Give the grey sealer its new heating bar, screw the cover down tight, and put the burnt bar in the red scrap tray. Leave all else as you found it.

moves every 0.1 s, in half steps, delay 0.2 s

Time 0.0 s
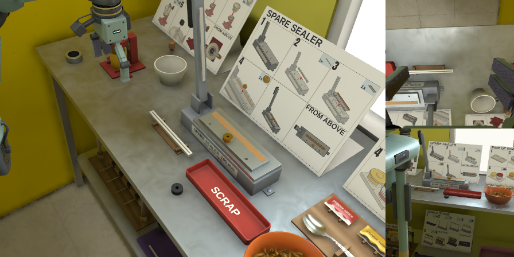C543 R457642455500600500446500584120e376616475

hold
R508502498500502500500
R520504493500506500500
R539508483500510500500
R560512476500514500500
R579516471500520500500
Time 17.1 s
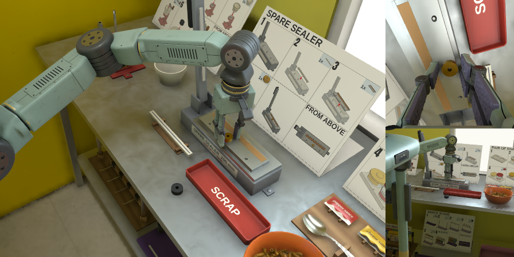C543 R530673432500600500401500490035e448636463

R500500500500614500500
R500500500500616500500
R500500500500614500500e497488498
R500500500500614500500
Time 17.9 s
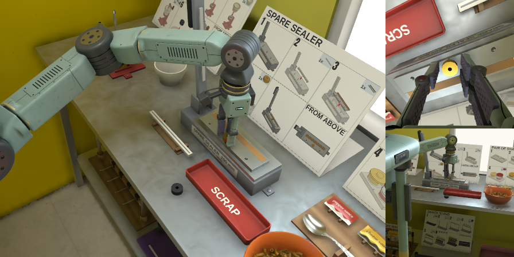C543 R530673432500600500492500600032e448636463

hold
R500498500500500500500
R500498500500500500495
hold
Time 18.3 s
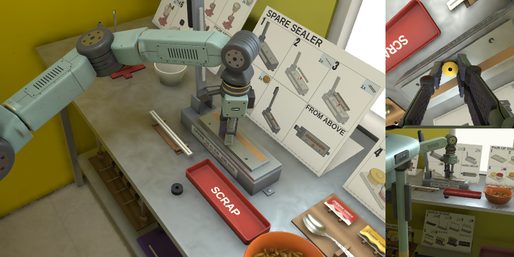C543 R530673432500600500498500600024e448636463

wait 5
R500496500500454500500
R500496500500408500500
R500496500500386500500
R500496500500388500500
R500496500500386500500
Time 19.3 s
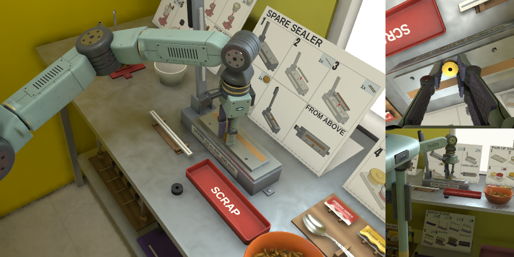C543 R530673432500600500457500590024e448634463

R500496500500386500500
R500496500500384500500
R498496499500384500500
R498496499500386500500
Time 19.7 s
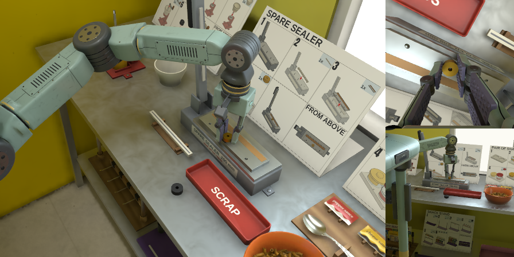C543 R530673432500600500404500529024e447631462

R498496499500386500500
R498496499500386500500
R498496499500386500500
R498496499498386499500e497490498
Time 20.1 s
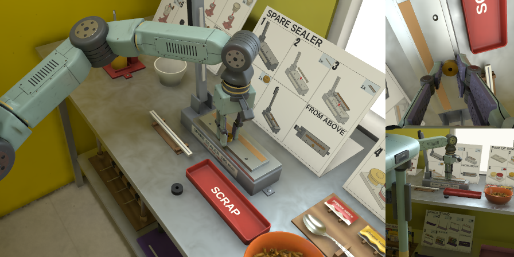C543 R530673432500600500414500448024e445627461

R498496499498384499500
R499496497500384500500e499496497
R499496497499384502500e504506500
R499496497497386501500
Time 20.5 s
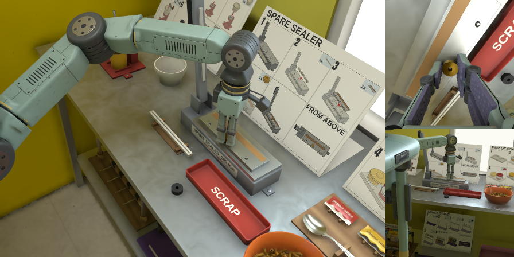C543 R530673433500600500480500402024e445625460

R501496498498386499500e500502500
R501496498500386500500e500504500
R501496498500384500500
R501496498500386500500e498496499
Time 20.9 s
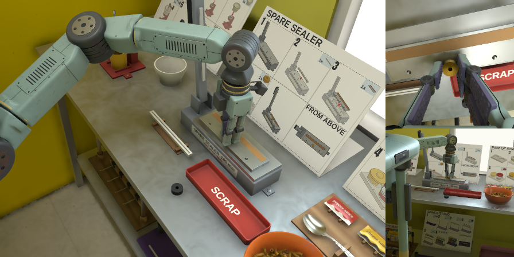C543 R530673433500600500560500420024e445626460

R501496498500384500500e502504501
R501498498500388500500
R501496498500388500500e500502500
R501496498500386500500
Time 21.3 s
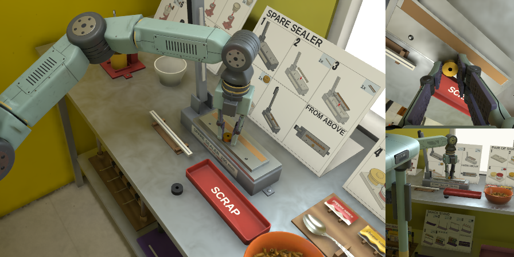C543 R530673432500600500599500490024e445625460

R501496498500394500511e497496498
R500496500500432500500
R502500501500474500500
R502502501500494500500
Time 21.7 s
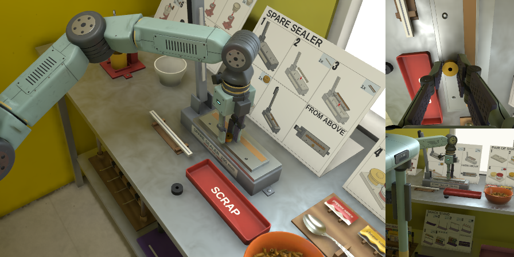C543 R530672432500600500579500562028e445624460

hold
hold
R499500502500546500500
R499500502500592500500
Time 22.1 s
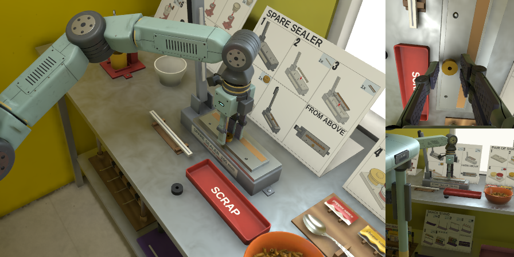C543 R530672432500600500575500566035e445624460

R500502500500612500500
R500500500500616500500
R500500500500616500500
R500500500500614500500
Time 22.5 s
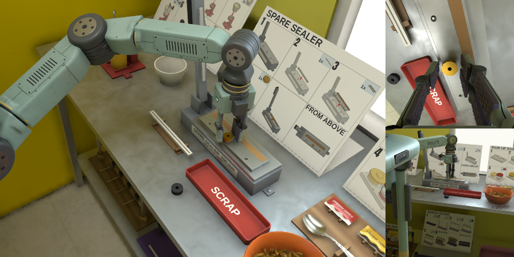C543 R530672432500600500600500509035e446628461

R500502500501614498500
R500500500501616498500
R500500500500614500500
R500500500500616500500
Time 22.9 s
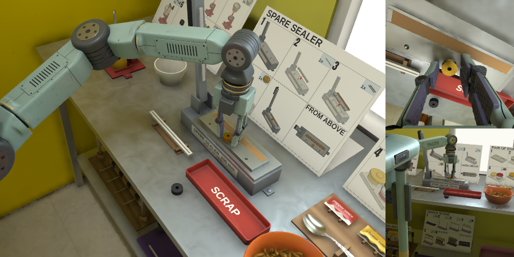C543 R530672432500600500574500433035e447632462

R500500500500614500500
R500500500500614500500
R500500500500614500500
R500500500501614498500e500498500
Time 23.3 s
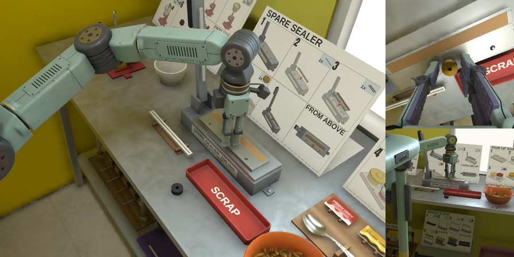C543 R530672432500600499499499400035e448635463

R500500500501616498500
R500500500502614501500
R500500500500616500500
R500500500500616500500e498492499
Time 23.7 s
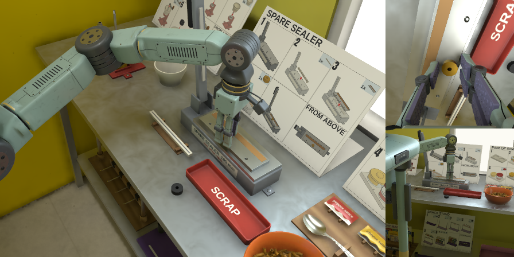C543 R530672432500600500426500433035e448636463

R499500502500616500500
R500498500500614500500e498496499
R500502500500614500500
R500500500501612498500
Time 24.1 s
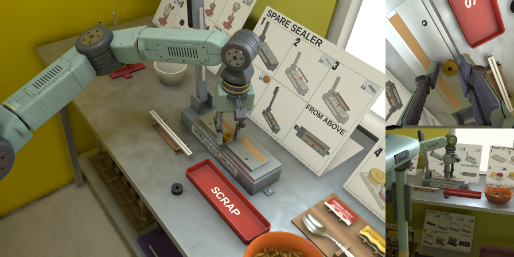C543 R530672432500600500401500511035e448636463

R500500500500614500500e496490500
R500500500500614500500
R500498500500612500500
R500500500500602500485
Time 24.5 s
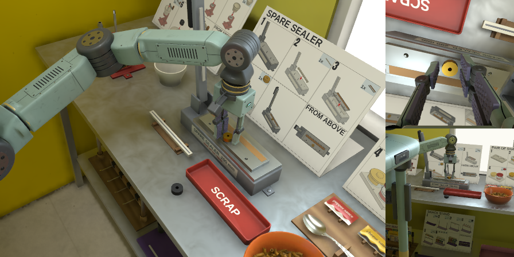C543 R530672432500600500441500581035e448635463

R500500500500570500500
R500500500501528498500
hold
R500500500500500500500
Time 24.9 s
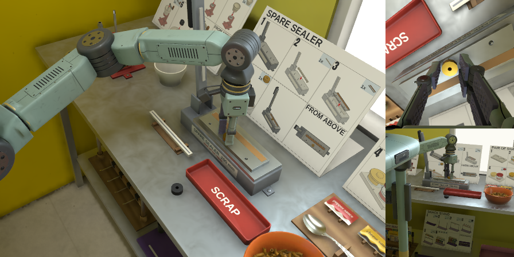C543 R530672432500600500497500600025e448637463

hold
R500500500500500500495
hold
hold
